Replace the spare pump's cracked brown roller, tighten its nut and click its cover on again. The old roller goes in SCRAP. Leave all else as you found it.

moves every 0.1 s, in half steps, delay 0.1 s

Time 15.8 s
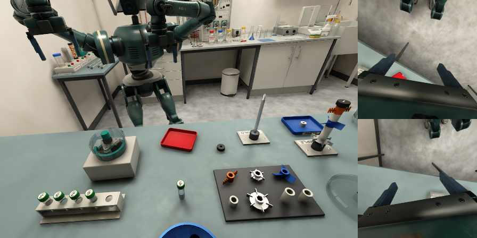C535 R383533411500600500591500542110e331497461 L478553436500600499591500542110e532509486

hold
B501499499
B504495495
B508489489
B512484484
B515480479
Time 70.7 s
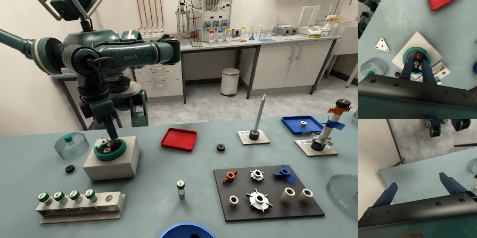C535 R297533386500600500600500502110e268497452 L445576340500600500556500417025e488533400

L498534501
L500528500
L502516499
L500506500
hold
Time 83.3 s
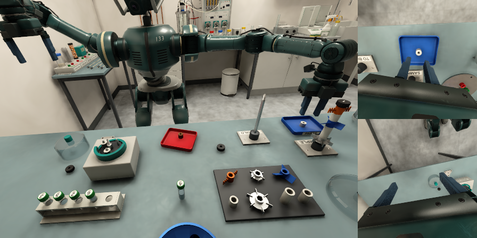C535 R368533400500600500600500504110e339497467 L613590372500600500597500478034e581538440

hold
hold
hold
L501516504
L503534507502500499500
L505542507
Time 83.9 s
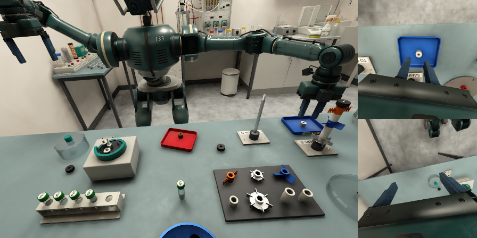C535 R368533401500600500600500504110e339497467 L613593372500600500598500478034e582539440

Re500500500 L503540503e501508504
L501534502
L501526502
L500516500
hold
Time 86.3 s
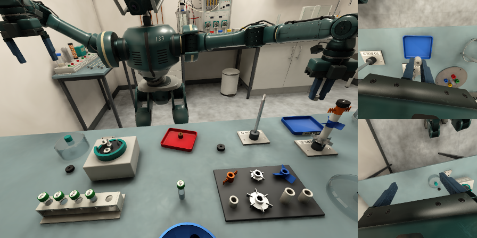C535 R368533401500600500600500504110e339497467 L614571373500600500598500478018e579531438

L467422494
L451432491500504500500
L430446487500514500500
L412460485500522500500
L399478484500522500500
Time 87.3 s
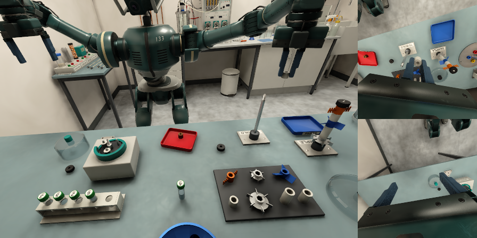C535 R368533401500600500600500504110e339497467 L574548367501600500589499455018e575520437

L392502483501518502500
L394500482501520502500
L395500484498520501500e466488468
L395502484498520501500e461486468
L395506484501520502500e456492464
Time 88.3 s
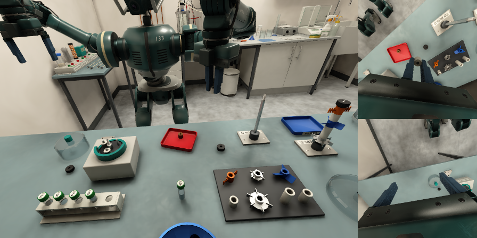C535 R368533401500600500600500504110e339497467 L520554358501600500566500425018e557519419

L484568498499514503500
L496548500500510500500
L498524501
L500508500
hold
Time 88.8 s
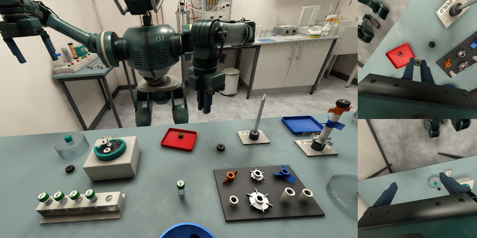C535 R368533401500600500600500504110e339497467 L515569357500600500556500417018e558526417

hold
B500499500
B501496500
B502492500
B503487500
B504483500
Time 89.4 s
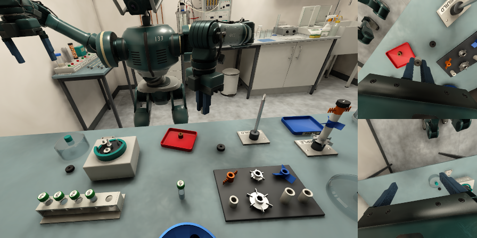C535 R367533400500600500600500504110e337497466 L514569357500600500556500417018e556526417

B504479499
B505475499
B506472500
B507470500
B507468500
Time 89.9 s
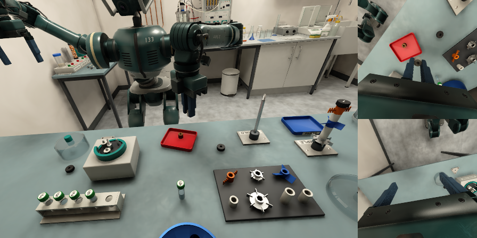C535 R354533397500600500600500504110e325497463 L501569354500600500556500417018e544526414

B507466499
B507464499
B508462499
B508462500
B508462500
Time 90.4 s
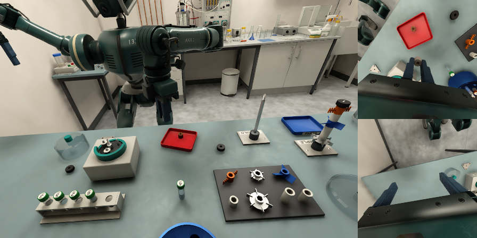C535 R335533393500600500600500503110e306497459 L482569349500600500556500417018e525526409

B508463500
B508465499
B507466499
B507468500
B506471500
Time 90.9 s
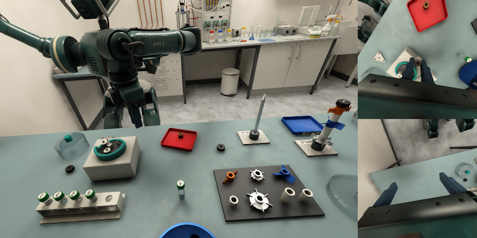C535 R315533388500600500600500503110e286497454 L462569343500600500556500417018e505526404

B506474500
B505477499
B504481499
B503484500
B502488500
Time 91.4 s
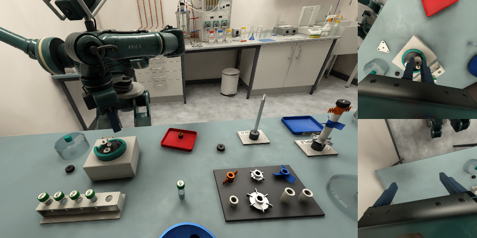C535 R301533384500600500600500503110e272497451 L448569340500600500556500417018e491526400

B501493500
hold
hold
hold
hold
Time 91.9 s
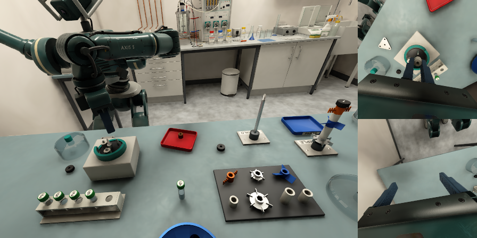C535 R298533384500600500600500503110e269497450 L445569339500600500556500417018e488526400

hold
L501508502
L501514502
hold
L500504500
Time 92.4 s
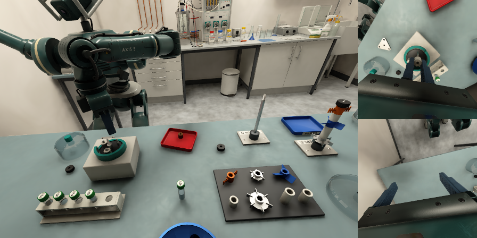C535 R298533384500600500600500503110e269497450 L445571340500600500556500417018e488527400

hold
hold
L501516502
L503530501
L502530499500498500500
L500522500
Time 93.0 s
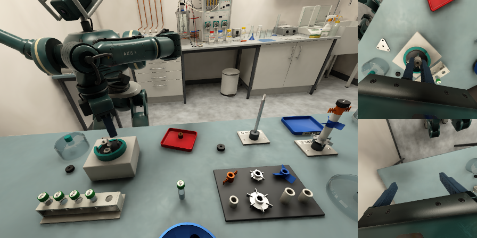C535 R298533384500600500600500503110e269497450 L445575340500600500556500417018e489529400

L500522500
L500522500
L500520500
L500520500
L500522500
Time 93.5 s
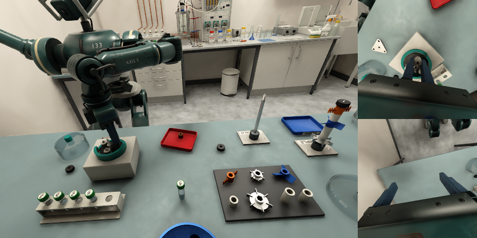C535 R298533384500600500600500503110e269497450 L445581340501600500557500418018e490532400

L500520500
L500512500
hold
hold
L500500500501500502510
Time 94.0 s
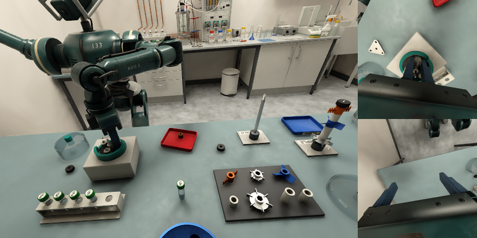C535 R298533384500600500600500503110e269497450 L445584340500600500557500418018e490534400

L500500500501500502506
hold
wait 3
L500482500
L498460501
L495448504e497472503
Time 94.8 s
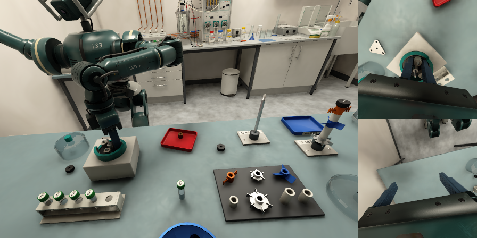C535 R298533384500600500600500503110e269497450 L445583340500600500557501418024e490533400

L491448510500500500511e497470503
L481462523499494498500
L466480535500486500526
L452492551500480500500
L440498565500476500519
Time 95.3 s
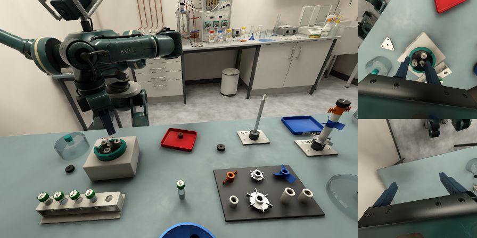C535 R298533384500600500600500503110e269497450 L441572344500600500561500420043e490528400

L432508572500474500500
L434520571500472500500e492494497
L444538561503470501500
L456552547503470501500
L470568533500470500500
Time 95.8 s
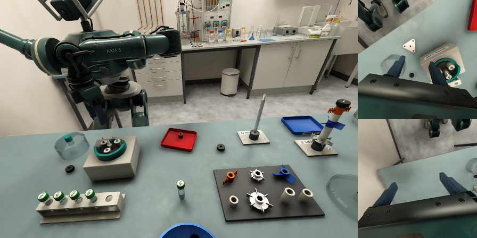C535 R298533384500600500600500503110e269497450 L424576362500600500578500438062e489527400

L480576521500472500500
L489566511501480502500
L497546503501488502500
L500522500500494500500
L500508500
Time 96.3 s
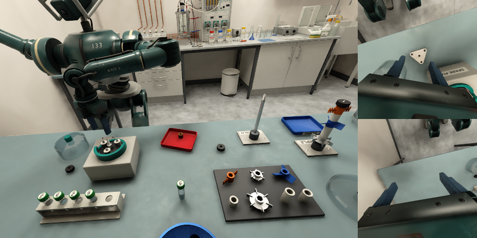C535 R298533384500600500600500503110e269497450 L419593367500600500590500456062e488534398

hold
hold
L500514500e500498500
L500528500
L500534500
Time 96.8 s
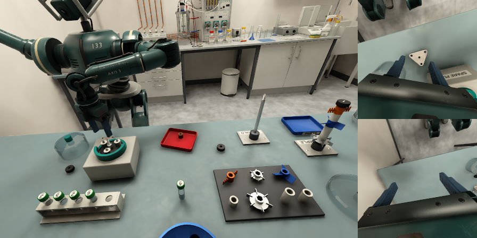C535 R298533384500600500600500503110e269497450 L419596367500600500590500457062e487534398

L501536502
L500530500
L500524500
hold
L500504500
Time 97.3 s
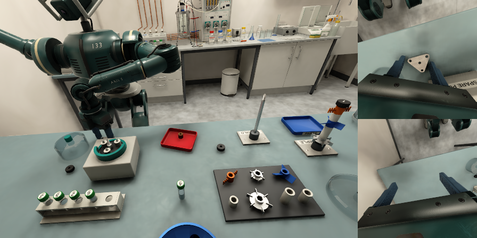C535 R298533384500600500600500503110e269497450 L419604367500600500590500457062e487538397

hold
L500500500500500500478
hold
hold
hold
hold
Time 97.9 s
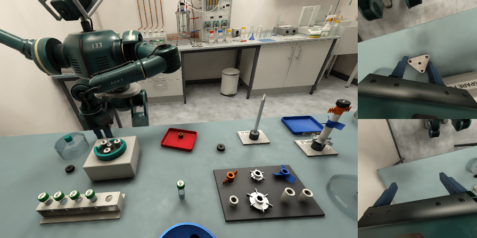C535 R298533384500600500600500503110e269497450 L419604367500600500590500457050e487539397

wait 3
L500480500
L500458500
L501436497
L502424495
L508418488e500460506
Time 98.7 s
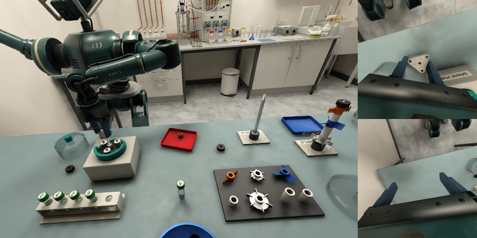C535 R298533384500600500600500503110e269497450 L419594367500600500590500457049e488535398

L515420479e501460508
L524426463e500470506
L534438450e497476503
L544454433e499486503
L553470421e496492500
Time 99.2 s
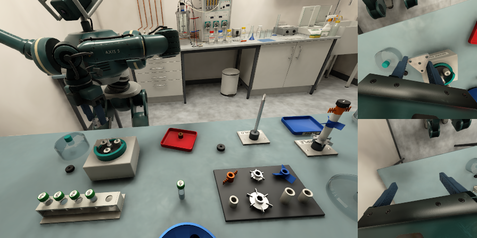C535 R298533384500600500600500503110e269497450 L426574358500600500590500457049e488526400

L554486418
L550496426
L541500441
L529500459497500499500
L513500480
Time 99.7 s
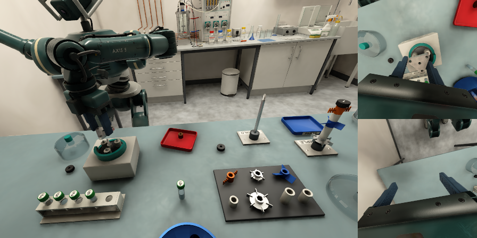C535 R298533384500600500600500503110e269497450 L439571339500600501590501457049e485526398

hold
hold
hold
L500512500
L500522500
L500524500
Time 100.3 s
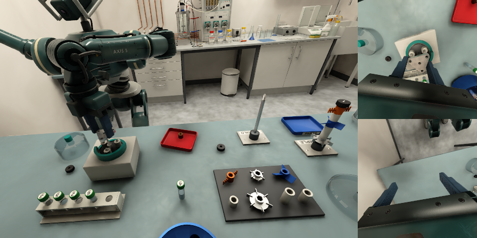C535 R298533384500600500600500503110e269497450 L440572337500600500590500457049e484527397

L500520500
L500520500
L500520500
L500522500
L500518500
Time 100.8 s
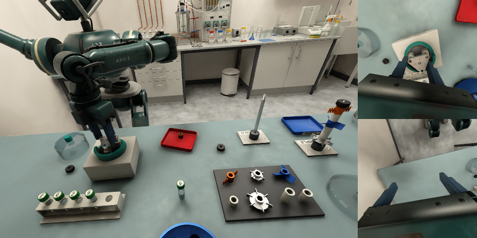C535 R298533384500600500600500503110e269497450 L440578337500600500590500457049e485530397

L500510500
hold
hold
L500502500500500500513
hold
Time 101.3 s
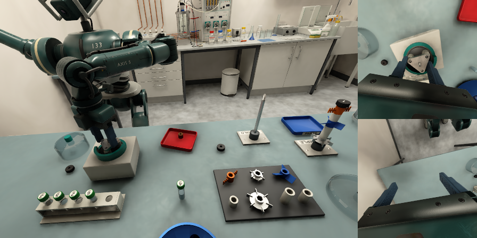C535 R298533384500600500600500503110e269497450 L440581337500600500590500457049e485531397

hold
hold
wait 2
L500480500
L497462499e494476502
L488460498500494500497
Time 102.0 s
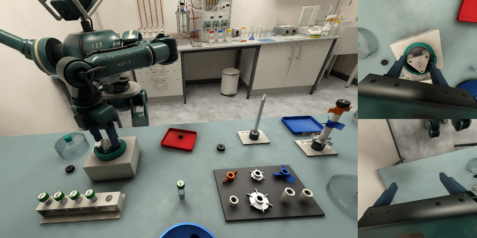C535 R298533384500600500600500503110e269497450 L440580337500600500590500457062e485531397

L478468498500486500500
L459482495500472500493
L441494491500458500485
L420500489500446500500
L409502487500436500496
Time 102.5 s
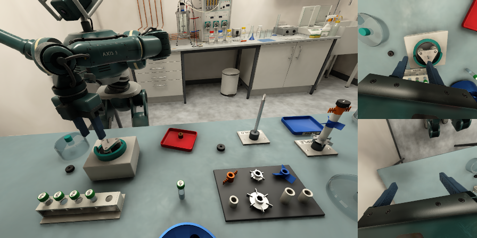C535 R298533384500600500600500503110e269497450 L431573336500600500597500476044e478526394

L409510487500430500500e424496476
L416522488500428500500e428500481
L434538490499428498500e441510487
L448552493499430498500
L464562495498432501500
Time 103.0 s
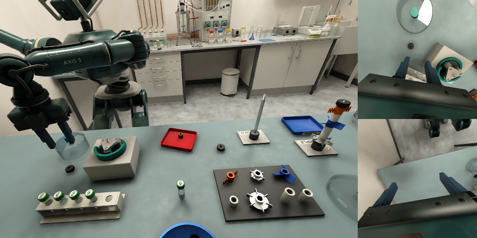C535 R298533384500600500600500503110e269497450 L409577333500600500592499539040e459527388

L476568499498436501500
L489558500498450501500
L497542499500468500500
L500522500500484500500
hold
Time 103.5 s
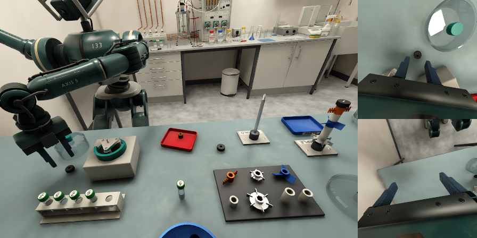C535 R298533384500600500600500503110e269497450 L403593332500600500562500579040e454534386

hold
hold
hold
L500514500500502500497
L500530500
L501540502
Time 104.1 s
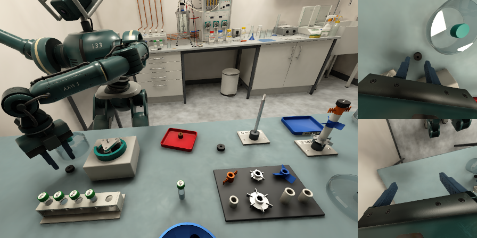C535 R298533384500600500600500503110e269497450 L403596332500600500560500580037e454535386

L499536503e500510500
L500532500
L500524500
L500516500
hold
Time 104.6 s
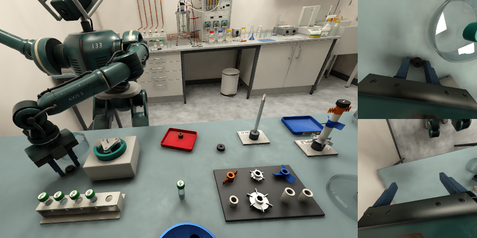C535 R298533384500600500600500503110e269497450 L403604332500600500560500580037e454539386

hold
L500498500500500500475
hold
hold
hold
hold
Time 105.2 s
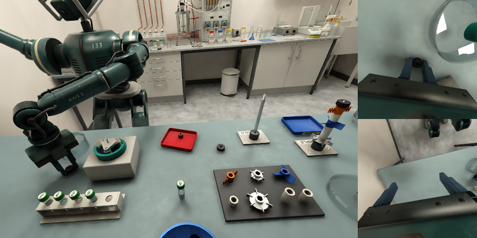C535 R298533384500600500600500503110e269497450 L403604332500600500560500580025e454539386

hold
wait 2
L500480500500488500500
L500458500500476500500
L503434501500464500500
L506422500500454500500
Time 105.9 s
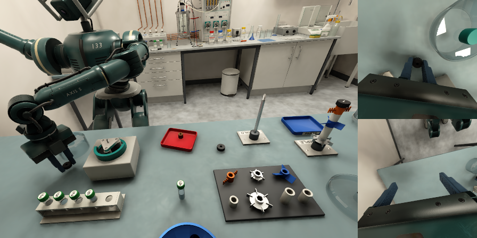C535 R298533384500600500600500503110e269497450 L403598332500600500550500587025e454537386

L517416500500446500500
L529418503500440500500e524450512
L547428505500436500500e536452514
L566440508500432500500
L585458509500430500500
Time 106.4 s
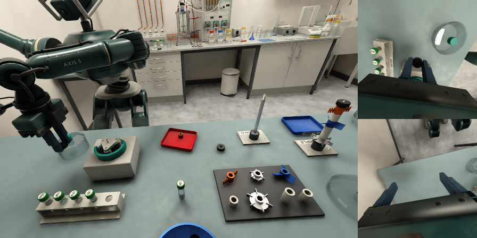C535 R298533384500600500600500503110e269497450 L411577333500600500497500600025e460525389

L599472510500432500500
L601488512502438499500
L595498512502446499500e566492532
L575502509502460499500
L548500507500474500500
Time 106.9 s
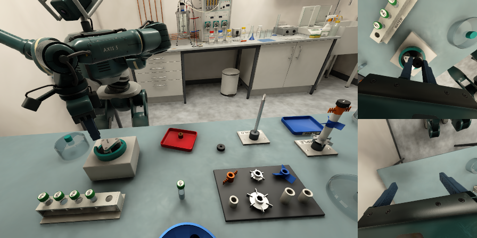C535 R298533384500600500600500503110e269497450 L437572336500600500443500582025e479521396

L522500502499486498500
hold
L500500500
hold
L500502500
L500510500
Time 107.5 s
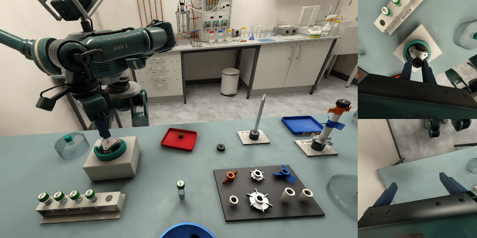C535 R298533384500600500600500503110e269497450 L441572337500600500436500577025e484521399

L500518500501502502500
L502520499
L502518499500500500500
L500516500
L500516500
